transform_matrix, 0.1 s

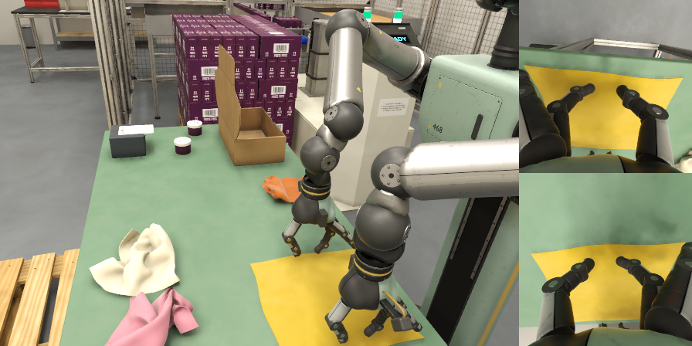R 528 85 34, 0 1 -100, -100 2 0, 32, tips 0 -26 144, 23 102 129, 0 24 146, -23 103 129. L 528 311 33, -1 0 -100, 100 -1 -1, 32, tips 0 26 145, 23 -103 129, 0 -24 146, -23 -102 129. Base. Camera 836 689 587, -26 -84 -48, -96 27 4
right matrix: -0.021 -1.000 -0.003 0.528 -1.000 0.021 0.007 0.085 -0.007 0.003 -1.000 0.034; gripper: 0.032; thumb: 0.000 -0.026 0.144; index: 0.023 0.102 0.129; middle: 0.000 0.024 0.146; ring: -0.023 0.103 0.129
left matrix: 0.009 1.000 -0.008 0.528 1.000 -0.009 0.000 0.311 0.000 -0.008 -1.000 0.033; gripper: 0.032; thumb: 0.000 0.026 0.145; index: 0.023 -0.103 0.129; middle: 0.000 -0.024 0.146; ring: -0.023 -0.102 0.129
base: 0.000 0.000 0.000

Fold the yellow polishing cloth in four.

right matrix: -0.021 -1.000 -0.003 0.527 -1.000 0.021 0.007 0.084 -0.007 0.004 -1.000 0.025; thumb: 0.000 -0.025 0.144; index: 0.023 0.102 0.130
left matrix: 0.009 1.000 -0.008 0.528 1.000 -0.009 0.000 0.312 0.000 -0.008 -1.000 0.025; index: 0.023 -0.102 0.129
